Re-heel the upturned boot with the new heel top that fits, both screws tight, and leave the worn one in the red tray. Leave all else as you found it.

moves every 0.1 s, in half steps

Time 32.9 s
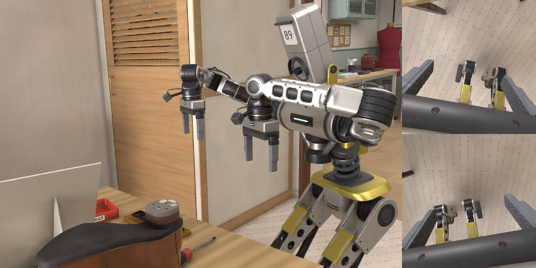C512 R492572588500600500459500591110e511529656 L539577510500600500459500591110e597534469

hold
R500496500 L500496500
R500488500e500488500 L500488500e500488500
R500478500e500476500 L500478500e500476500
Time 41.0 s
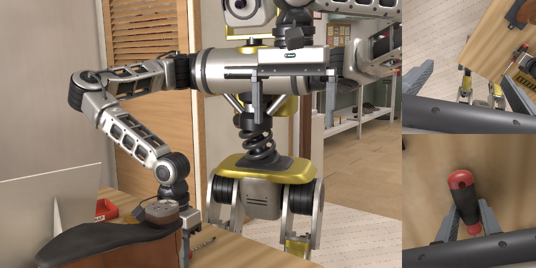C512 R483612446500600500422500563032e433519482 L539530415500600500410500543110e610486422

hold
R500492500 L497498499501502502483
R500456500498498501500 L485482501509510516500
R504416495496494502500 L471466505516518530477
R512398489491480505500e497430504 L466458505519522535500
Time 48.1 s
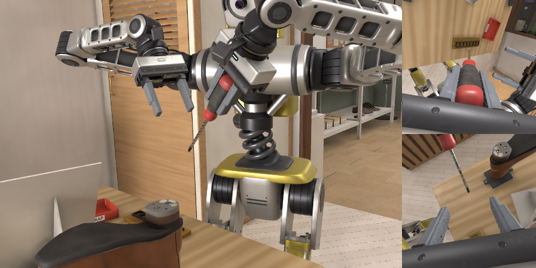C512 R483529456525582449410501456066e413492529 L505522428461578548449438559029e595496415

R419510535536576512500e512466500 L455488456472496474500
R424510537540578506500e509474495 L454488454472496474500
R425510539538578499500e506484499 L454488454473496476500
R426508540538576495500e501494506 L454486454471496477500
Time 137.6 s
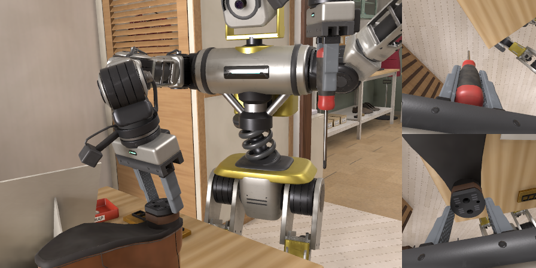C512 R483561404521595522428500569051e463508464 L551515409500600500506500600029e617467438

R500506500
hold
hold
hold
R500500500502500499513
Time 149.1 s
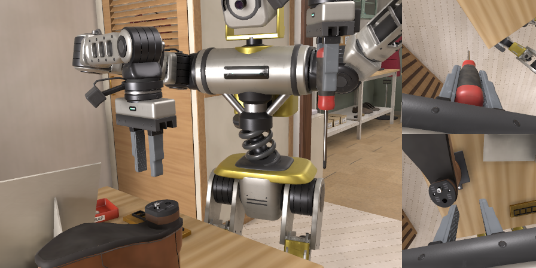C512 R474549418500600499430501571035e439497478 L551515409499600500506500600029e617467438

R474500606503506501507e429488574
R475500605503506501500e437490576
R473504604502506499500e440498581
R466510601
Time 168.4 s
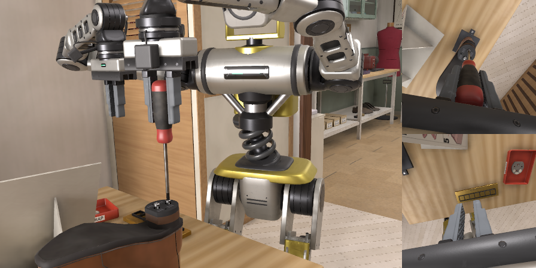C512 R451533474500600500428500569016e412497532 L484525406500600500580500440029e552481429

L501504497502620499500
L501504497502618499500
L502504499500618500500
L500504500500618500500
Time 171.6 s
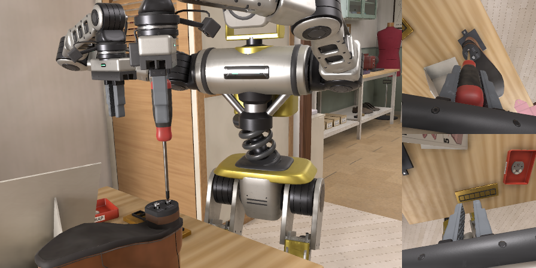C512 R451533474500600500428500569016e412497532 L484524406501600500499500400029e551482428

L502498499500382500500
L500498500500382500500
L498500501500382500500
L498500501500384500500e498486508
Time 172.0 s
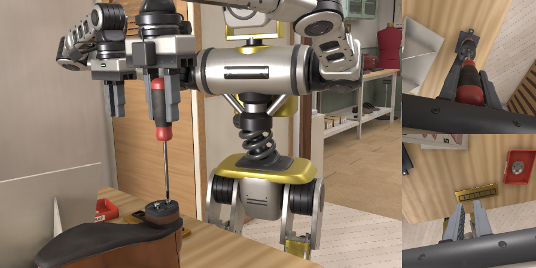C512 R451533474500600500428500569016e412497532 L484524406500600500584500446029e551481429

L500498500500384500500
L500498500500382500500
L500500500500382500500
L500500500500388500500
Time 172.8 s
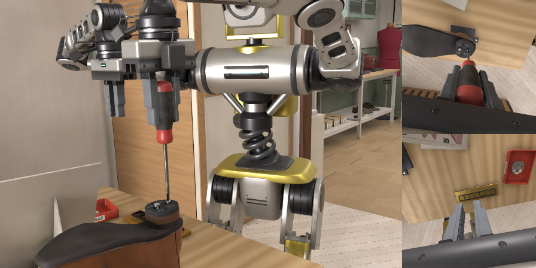C512 R451533474500600500428500569016e412497532 L484525406499600500580500561029e551478431

L502504499500612500500
L502504499500618500500
L502504499499618498500e498508496
L500504500499618498500
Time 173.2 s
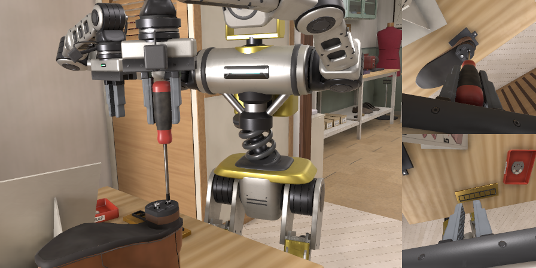C512 R451533474500600500428500569016e412497532 L484526406500600500598500480029e552480429

L502504499499618498500
L501504497502618499500
L501504497502618499500
L502504499500618500500
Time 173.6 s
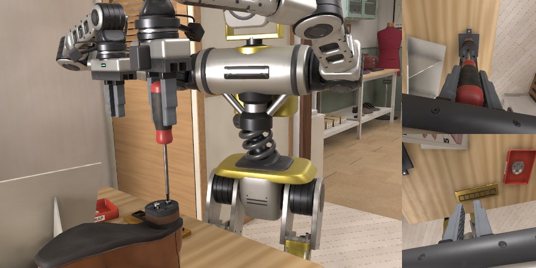C512 R451533474500600500428500569016e412497532 L484526406500600500547500412029e551482428

L502504499500618500500
L501504497500618500500
L499504498499618498500
L499504498499618498500
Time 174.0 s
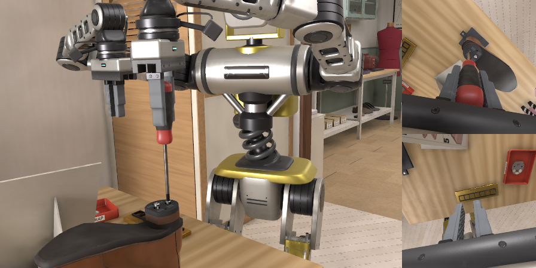C512 R451533474500600500428500569016e412497532 L484526405500600500461500408029e552484427

L499504498499618498500
L499504498502618499500e500504500
L499504498500620500500
L500504500500620500500
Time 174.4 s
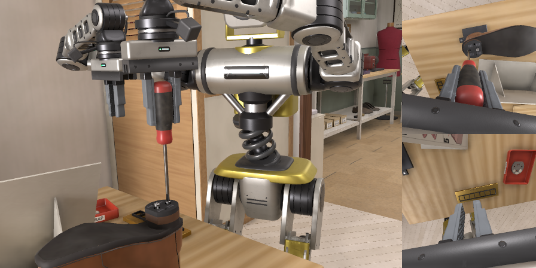C512 R451533474500600500428500569016e412497532 L484526405500600499404500472029e551485427

L500504500499618498500
L500504500499618498500
L500504500500618500500
L500504500502610499500
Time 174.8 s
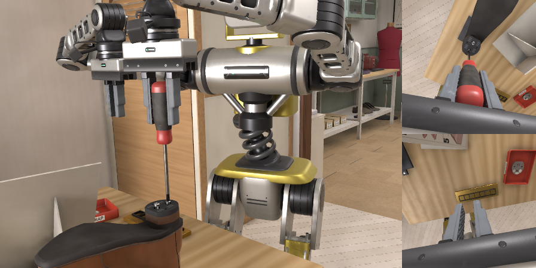C512 R451533474500600500428500569016e412497532 L484526406499600499417500556029e552487426

L500504500502570499500
hold
hold
L500504500500502500500
hold
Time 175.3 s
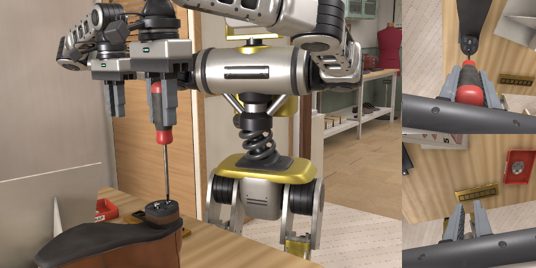C512 R451533474500600500428500569016e412497532 L484526405499600500438500578029e551488425

hold
L500496500502478499500
L502492499500452500500
L502492499500422500500
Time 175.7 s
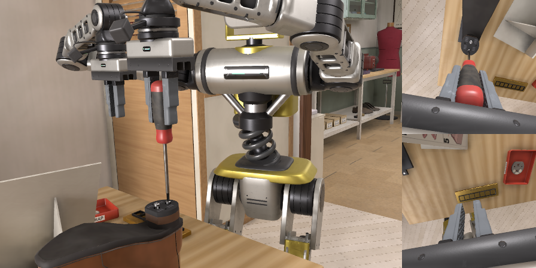C512 R451533474500600500428500569016e412497532 L484525405499600500425500566029e551487426

L500496500500396500500
L500498500500386500500
L500500500500384500500
L502500499500382500500e500488504
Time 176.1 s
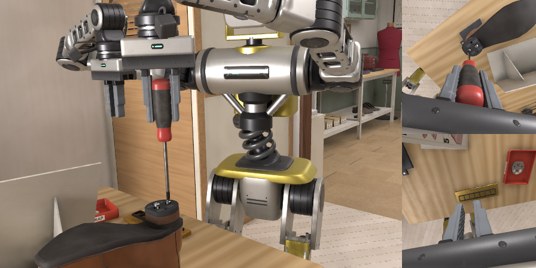C512 R451533474500600500428500569016e412497532 L484525405500600499401500489029e551486426

L500498500500382500500
L500498500501384502500
L501500502500384500500
L503500501500382500500
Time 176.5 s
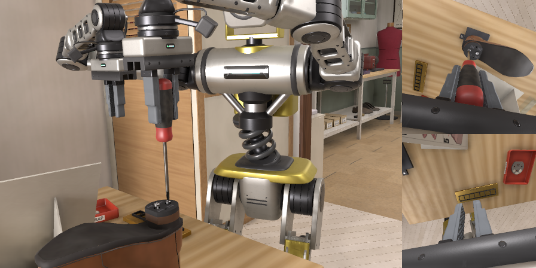C512 R451533474500600500428500569016e412497532 L484525405501600500446500416029e551484427

L501500502498382501500
L500498500500382500500
L500498500500382500500
L498500501500382500500e500486509
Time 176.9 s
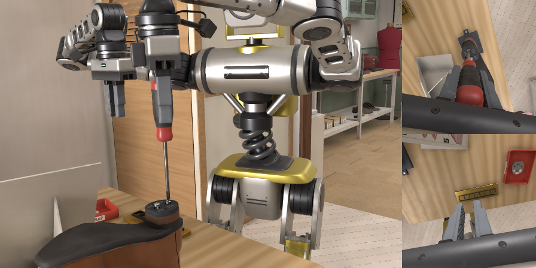C512 R451533474500600500428500569016e412497532 L484524406500600500532500405029e551483428

L500500500500384500500
L500498500500384500500
L500500500500382500500
L498500501500382500500
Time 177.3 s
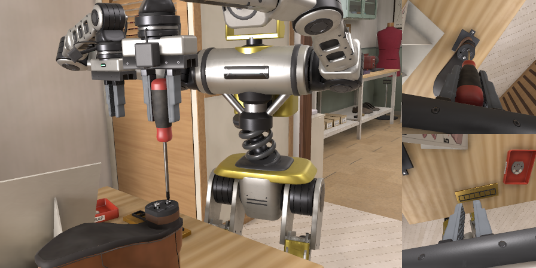C512 R451533474500600500428500569016e412497532 L484525405500600501594500466029e551480429

L499500503500382500500
L500500500500382500500
L500500500500388500500
L500504500500412500500
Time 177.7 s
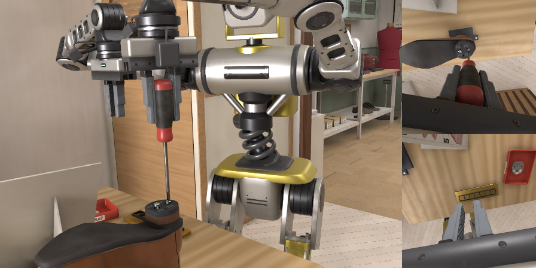C512 R451533474500600500428500569016e412497532 L484525406500600501586500551029e551478430

L500510500500448500500
L500508500500518500500
L502504499499582498500
L502504499499612498500e500508496
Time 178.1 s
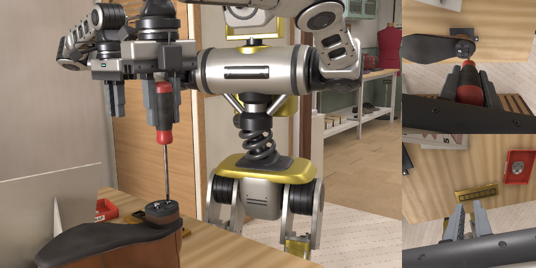C512 R451533474500600500428500569016e412497532 L484526406500600500590500544029e551479430

L502504499502618499500
L502504499500618500500
L502504499500618500500
L502504499499618498500
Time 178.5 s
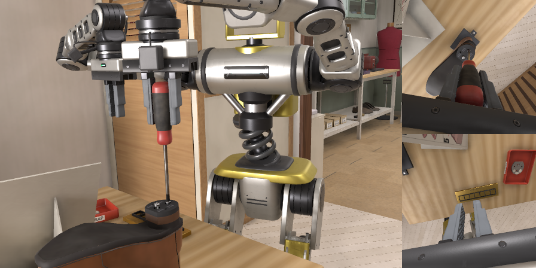C512 R451533474500600500428500569016e412497532 L484526406500600501591500459029e552481429

L501504497499618498500
L501504497500618500500
L501504497500618500500
L499504498499618498500
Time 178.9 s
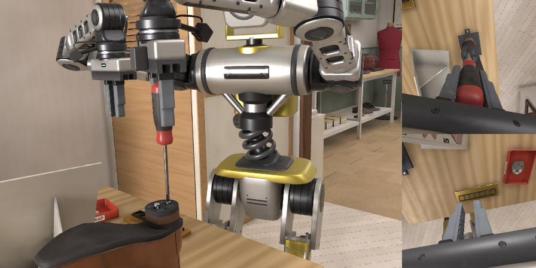C512 R451533474500600500428500569016e412497532 L484526406500600500526500403029e552483427

L499504498499618498500
L499504498500618500500e501504497
L501504497500618500500
L500504500500618500500
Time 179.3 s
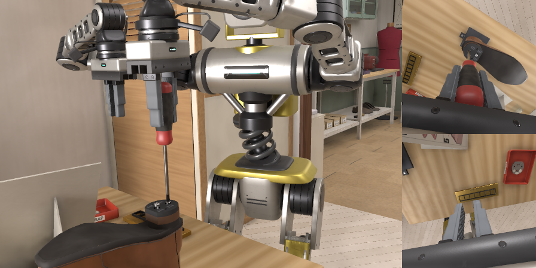C512 R451533474500600500428500569016e412497532 L484526405500600500451500413029e551484427

L500504500499618498500
L499504498499618498500
L499504498502618499500
L499504498502618499500
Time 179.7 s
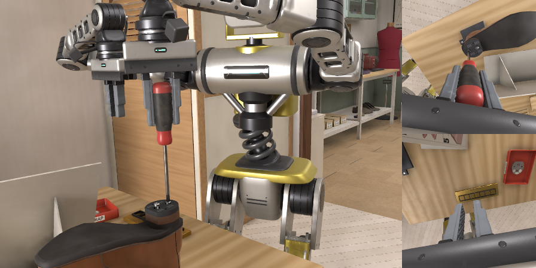C512 R451533474500600500428500569016e412497532 L484526405500600500400500493029e551486426

L500504500500618500500
L501504502500618500500
L500504500499610498500
L500504500499570498500
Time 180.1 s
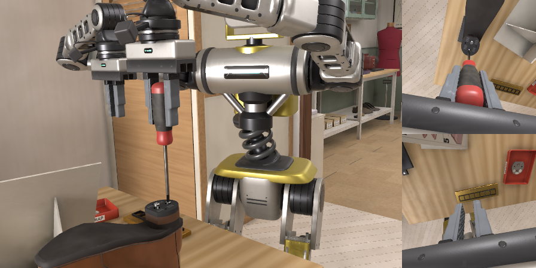C512 R451533474500600500428500569016e412497532 L484526405499600499430500571029e551488425

hold
hold
hold
L501496497502478499500
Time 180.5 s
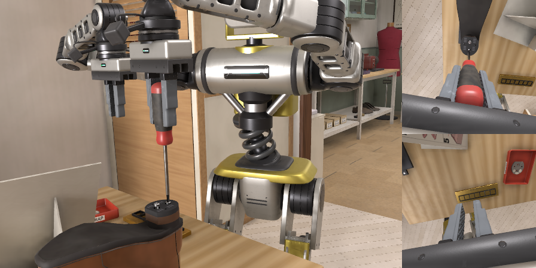C512 R451533474500600500428500569016e412497532 L484526406499600499438500578029e551488425

L501492497502452499500
L500492500499422498500
L501496502497396499500
L501498502498386501500e505486504
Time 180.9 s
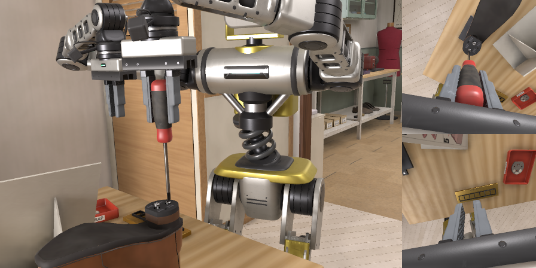C512 R451533474500600500428500569016e412497532 L484525405501600499406501533029e551487426

L502500499501384502500
L502498499501382502500
L500498500500382500500
L500500500500382500500
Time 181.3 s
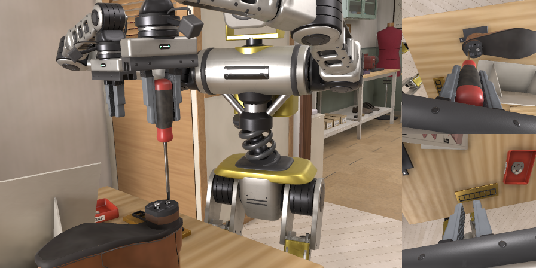C512 R451533474500600500428500569016e412497532 L484525405500600500410500457029e551485427

L500500500500384500500
L501500502500384500500
L501500502498382501500
L501498502498382501500
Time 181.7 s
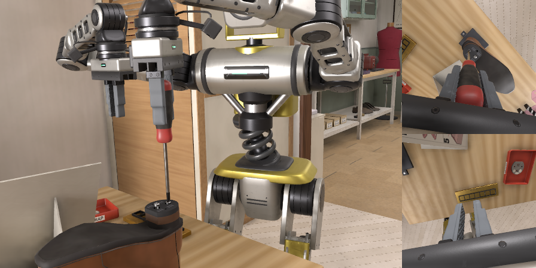C512 R451533474500600500428500569016e412497532 L484525405501600500477500403029e551484427

L500498500500382500500e502486508
L500500500500382500500
L498500501500384500500
L498500501500384500500
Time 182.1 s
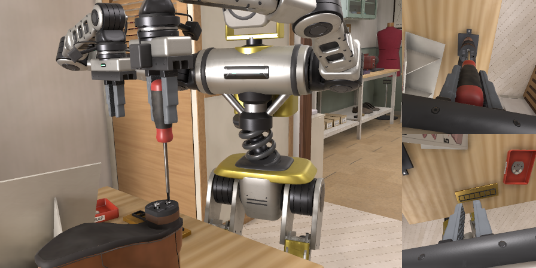C512 R451533474500600500428500569016e412497532 L484525406500600500570500428029e551481429

L500500500500382500500
L500498500500382500500
L500498500500382500500
L498500501500382500500
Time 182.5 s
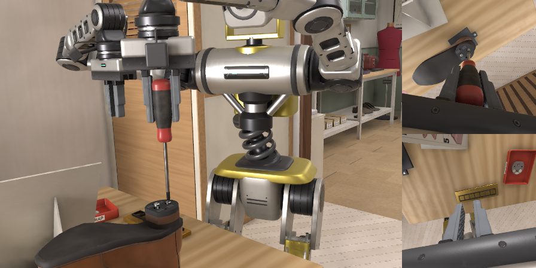C512 R451533474500600500428500569016e412497532 L484525406500600501600500510029e551479430

L500502500500388500500
L500506500500412500500e502486508
L500510500500448500500
L501508502500518500500
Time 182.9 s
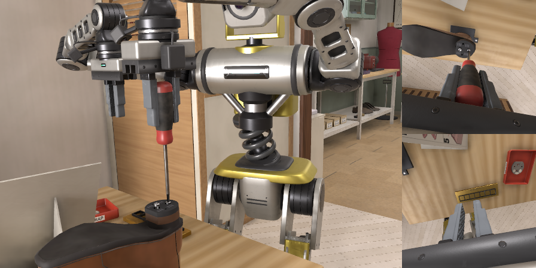C512 R451533474500600500428500569016e412497532 L484526406499600501575500566029e551477431

L500504500500582500500
L502504499500612500500
L502504499500618500500
L502504499500618500500
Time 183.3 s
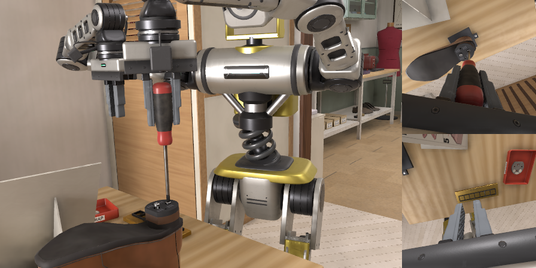C512 R451533474500600500428500569016e412497532 L484526406500600501600500502029e552479429

L502504499500618500500
L500504500500618500500
L500504500499618498500
L499504498500618500500
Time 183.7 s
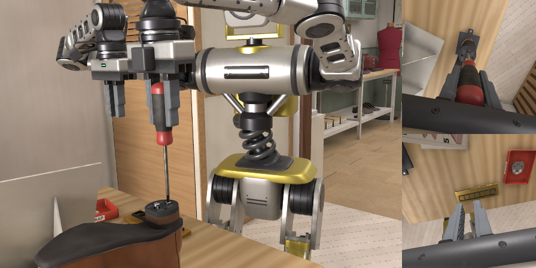C512 R451533474500600500428500569016e412497532 L484526406500600500565500424029e552482428

L501504497502618499500
L501504497502618499500
L500504500500618500500
L500504500500618500500
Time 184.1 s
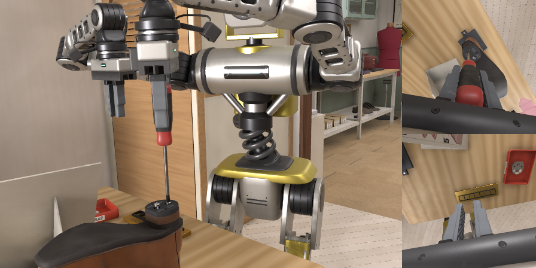C512 R451533474500600500428500569016e412497532 L484526405501600500493500400029e551484427

L500504500500618500500
L499504498500618500500
L499504498502618499500e497506499
L499504498502618499500
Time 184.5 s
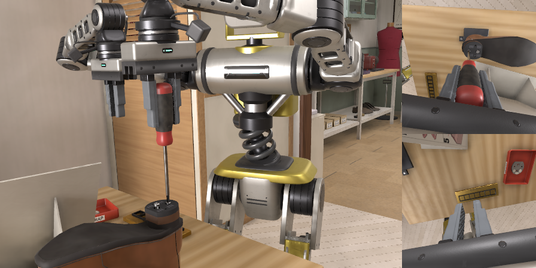C512 R451533474500600500428500569016e412497532 L484526405500600500413500451029e551486426

L500504500500618500500
L500504500500618500500
L500504500500618500500
L500504500499618498500
